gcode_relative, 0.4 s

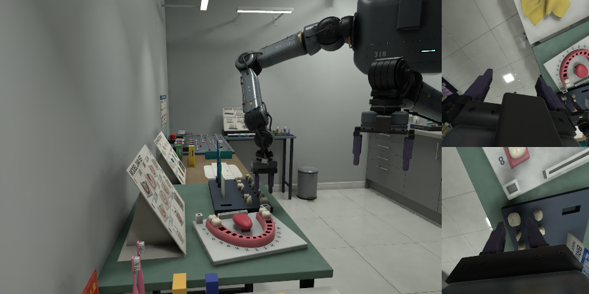R 209 -436 87, -1 -1 -100, 56 -83 0, 44. L 462 -33 299, 0 0 -100, 0 -100 0, 94. Base. Camera 1256 -12 467, -85 -50 -18, -51 86 -1

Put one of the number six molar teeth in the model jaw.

T1 G91 G1 X-4.0 Y0.5 Z-4.4 A0.1 B-0.4 C2.0 S44.2
